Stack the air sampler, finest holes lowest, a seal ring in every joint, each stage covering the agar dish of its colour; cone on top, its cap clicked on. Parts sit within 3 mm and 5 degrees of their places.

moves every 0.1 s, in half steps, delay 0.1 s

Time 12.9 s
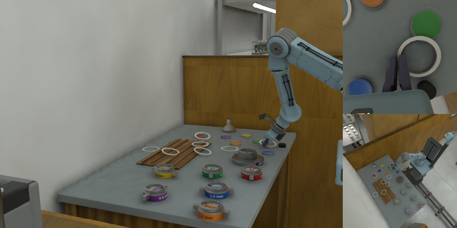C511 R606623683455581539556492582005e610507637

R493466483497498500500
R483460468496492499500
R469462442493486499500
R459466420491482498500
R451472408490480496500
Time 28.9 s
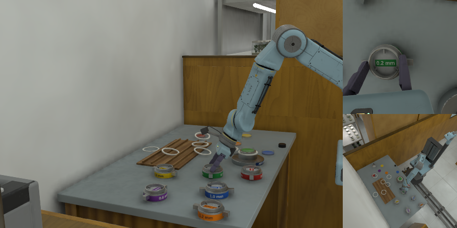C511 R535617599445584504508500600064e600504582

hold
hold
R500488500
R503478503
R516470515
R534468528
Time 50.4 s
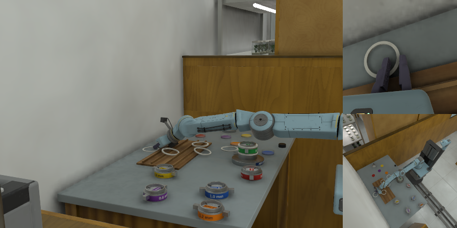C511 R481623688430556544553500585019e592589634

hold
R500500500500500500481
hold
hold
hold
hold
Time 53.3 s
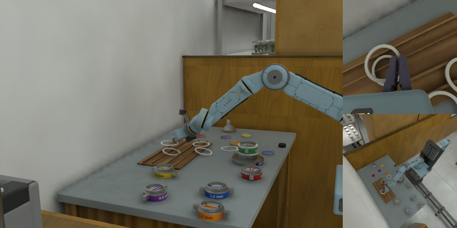C511 R506610664441555559570499571004e601533616

R571502424500522500500
R571506424501522499500
R568508427500520497500
R570512425500520497500
R571518424501520499500
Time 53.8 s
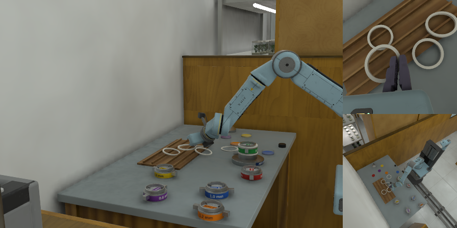C511 R526610645453556569582499557004e606522600

R568524427501518499500e504488450
R561528432499516499500e502494456
R551528443499512499500e499502462
R536526457501508499500e495506469
R517516478
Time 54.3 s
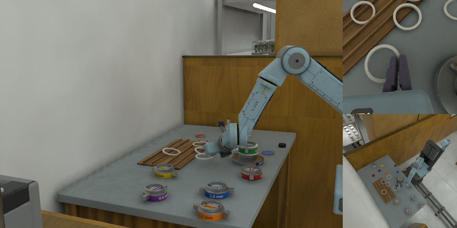C511 R542616629463556574589499545004e607520590

R505508491499502499500
hold
hold
R499508499
R500518500500500503500
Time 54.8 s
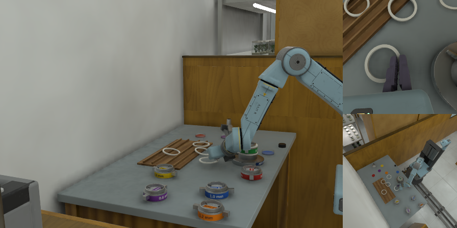C511 R544618626465556575590498543004e606521588

R500520500
R500516500
R500512500
R500510500
hold
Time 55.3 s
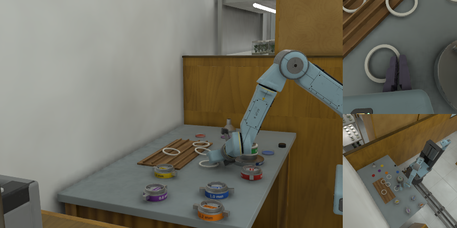C511 R544622626464556575590499543004e604524588

R499502499
hold
hold
R500500500500500500512
hold
hold
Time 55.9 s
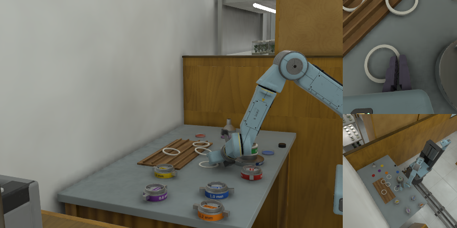C511 R544623626464556575590500543014e603524588

hold
hold
R501500501
R504500501
R504500501
R501500501
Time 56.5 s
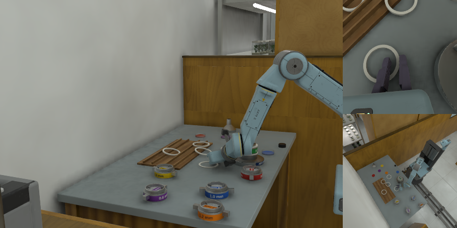C511 R544623626464556575590499543018e604524588

hold
hold
R500488500500500500540
R497476503500500500540
R490474520500498500540
R480482541499496499534
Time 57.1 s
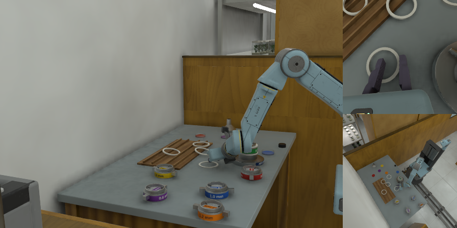C511 R544620627464556575590500544037e605523588

R471486565496494499500
R465488581496490499500
R464488591497488500500
R467488594499488499500e505506572
R473488596497488497500e508506575
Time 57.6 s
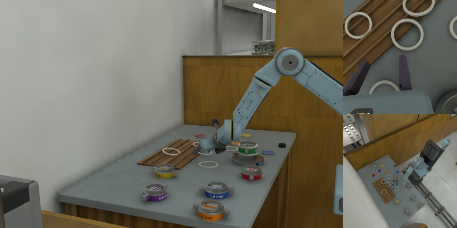C511 R535616647459558571586499551064e606522601

R476490599494486497500
R480488600496486499500
R485488597496486499500
R488488600496486499500
R491490600496486499500
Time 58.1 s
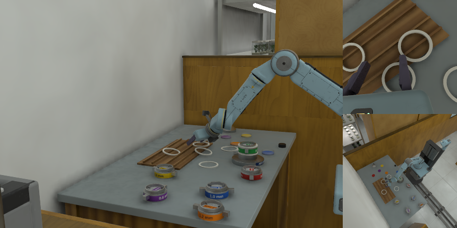C511 R530613674452562563579499561064e608524619

R494490599497484497500
R500490596497484497500
R503492581497488497500
R502496558497492497500e500516521
R500494545499494499500e509514532
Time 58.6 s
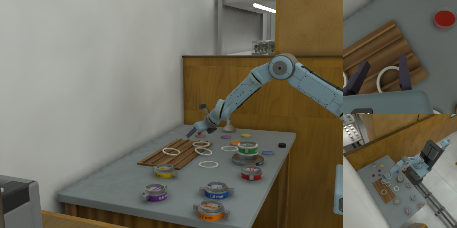C511 R529611699447565555571499570064e611529633

R504496549499494499500
R507498558499492499500
R511498566499490499500
R512498573499488499500
R519498587497488497500
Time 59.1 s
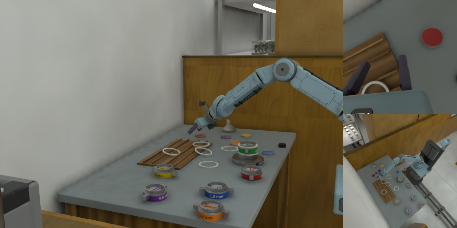C511 R531610714444566549566499575064e620535651

R525504592497488497500
R526512593499488499500
R526518588500488497500
R516522569500490497500
R510522549
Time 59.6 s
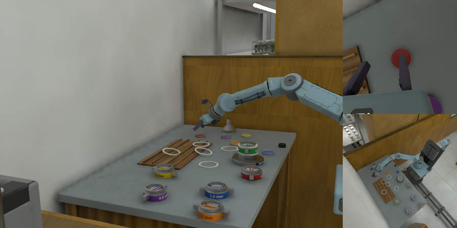C511 R538613738441569542558499581064e635555675

R504512522500498500500
hold
hold
hold
R500514500
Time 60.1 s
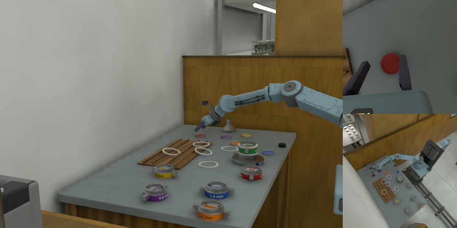C511 R539615743441569541557500582064e636564678

R500526500
R500530500
R500522500
R500518500
R500512500
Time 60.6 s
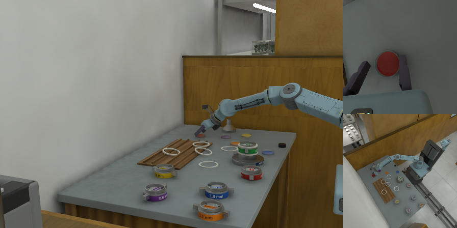C511 R539621743441569541557499582064e636566679

R500506500
hold
hold
hold
R500500500500500500489
hold
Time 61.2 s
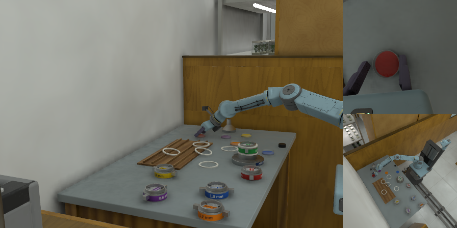C511 R539622743441569541557499582064e636567679

hold
hold
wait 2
R500490500
R503480497
R507476480500496500500
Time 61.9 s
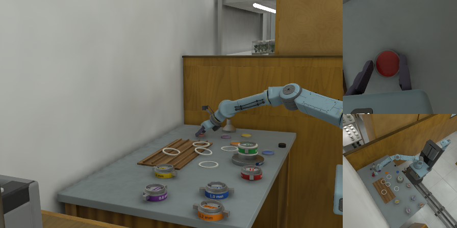C511 R539621743441569541557499582054e636567679

R513478458500494500500
R522480434500490500500
R529480416500486500500
R535480407500484500500
R534480402499482499500
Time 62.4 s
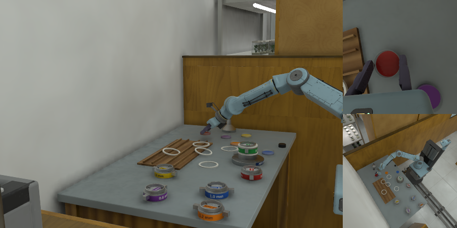C511 R544615727437569536549499587054e643550677

R533478403499482499500
R533478406500480500500
R532478402500478500500
R533478403499480499500
R532478402499480499500
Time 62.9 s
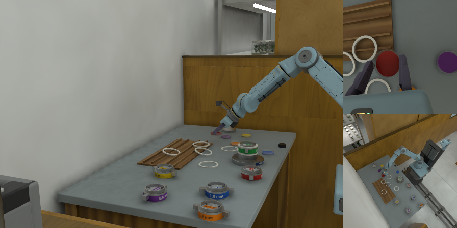C511 R554609701432569524533499595054e647526665

R533476400500478500500
R532478402500478500500e514446445
R533478400500478500500e520452451
R532480402500480500500e520456454
R532480402500480500500
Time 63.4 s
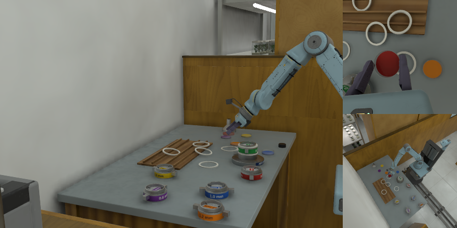C511 R563603675429569510514499599054e650509649

R532482402500480500500
R532484402500480500500
R530488403500482500500
R530492409500486500500
R526498426500488500500
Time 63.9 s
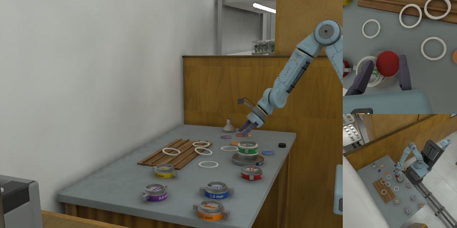C511 R572598648428569498497499600054e655499634

R517502448500492500500
R508504473
hold
R500500500
hold
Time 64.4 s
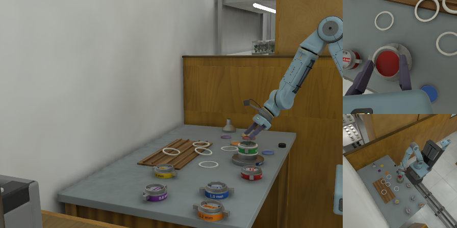C511 R575599639428569495492499600054e655495627

R499500499
R495504490
R492508482
R493510483
R495512490
R498514496
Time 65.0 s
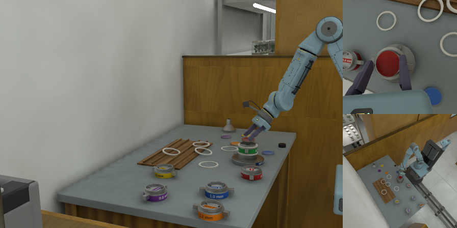C511 R574600636428569495492499600054e652496626

R499516499
R500512500
R500508500
hold
R500502500
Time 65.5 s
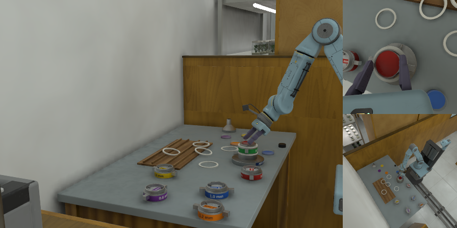C511 R574603635428569495492499600054e650497627

hold
hold
R500500500500498500508
hold
hold
hold
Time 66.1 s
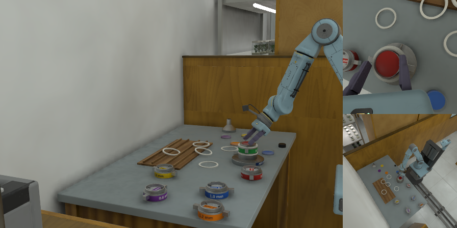C511 R574604636428569494491499600062e650497627

hold
hold
R500484503500500500510
R500470500
R499468486500502494500
R495476466501504490500e518484471
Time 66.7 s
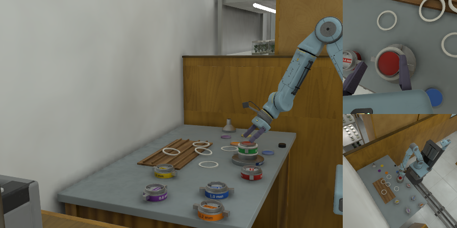C511 R574600635428570494492499600072e652496626

R494482441501506484500
R494486422502508480500
R492492413503508476500
R494502411500508473500
R495516412498510472500
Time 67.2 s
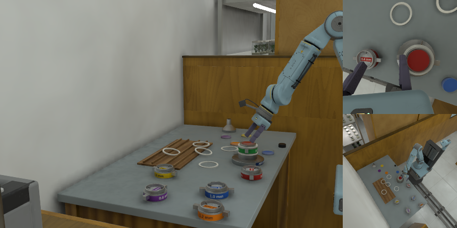C511 R572596617442581500498499600072e654492614

R496528418500510473500
R496542427500508476500
R495554437499508477500
R498552455499506483500
R500544470499504489500
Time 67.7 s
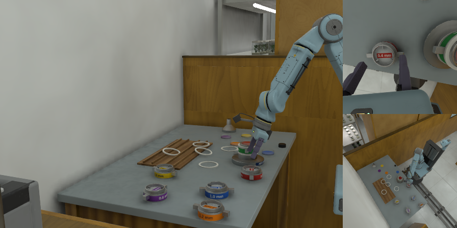C511 R571606597462593503507500600072e642494603

R501526484e473514497
R500510494500500497500e489506506
hold
hold
R500514500
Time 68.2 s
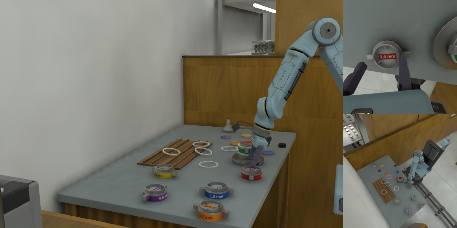C511 R571611594466594503508499600072e636497602

R501526501
R500528500
R500520500
R500516500
R500512500
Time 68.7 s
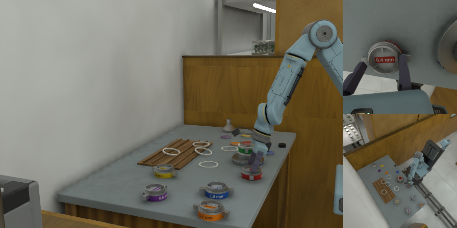C511 R571617594466594503508499600072e632499598

R500506500
R500502500
hold
hold
R500500500500500500478
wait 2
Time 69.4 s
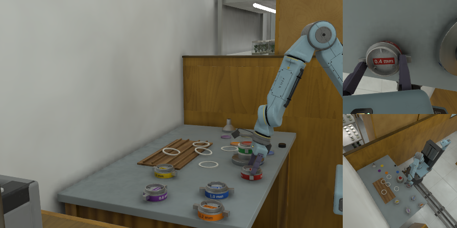C511 R571618594466594503508499600072e630500597

hold
hold
hold
hold
hold
R499490501
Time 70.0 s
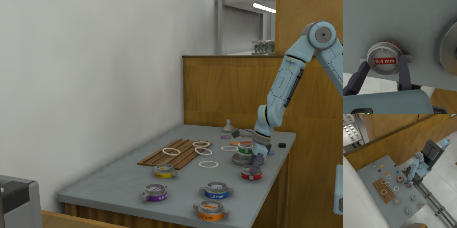C511 R571618594466594503508499600063e630500597

R499478501
R500462508
R504452520
R506446538499502501500
R507442552
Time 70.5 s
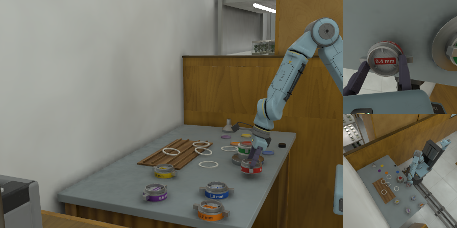C511 R571611596466594503508499600063e636497604

R508440563500504500500
R507440570e556484537
R507442573500502500500e554488530
R509444580500504500500
R512458583
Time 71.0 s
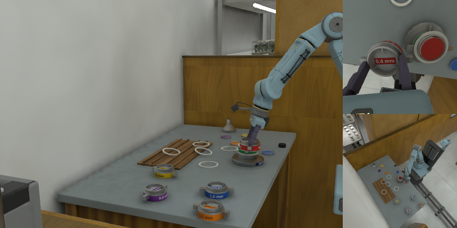C511 R574593615466594504510499599063e654492617

R510474587
R509500570500502500500e515510549
R505522545e500516548
R503522521e495512530
R502510507
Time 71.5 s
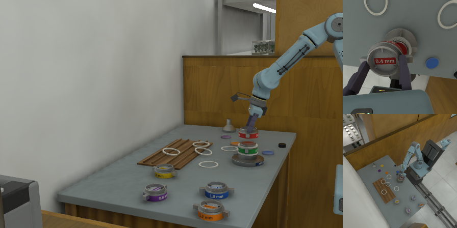C511 R576591632466594505512499599063e658494626

hold
hold
R501504511
R503508521e503510521
R502512518e501512525
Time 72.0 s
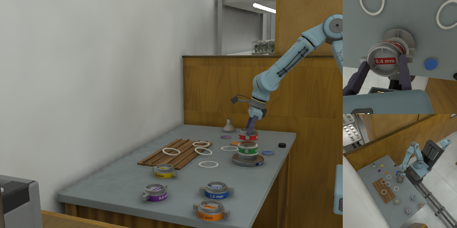C511 R576592634466594505512499599063e658495628

R502514510e497510519
R500516503e492508515
R500518500e492510515
R500516500e494508513
R500514500e493508510
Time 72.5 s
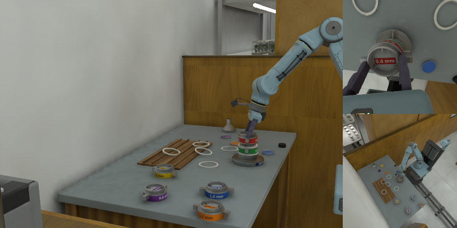C511 R576597637466594505512499599063e657497633

R500510500e493506507
R500508500
hold
hold
hold
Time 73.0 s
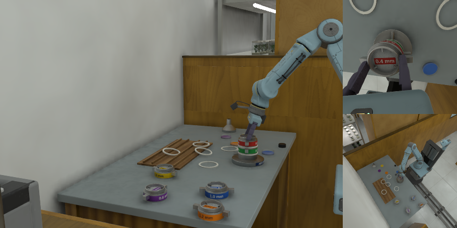C511 R576599637466594505512499599063e656498635

hold
R500502500500500500510
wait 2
R501500499
hold
R500500500
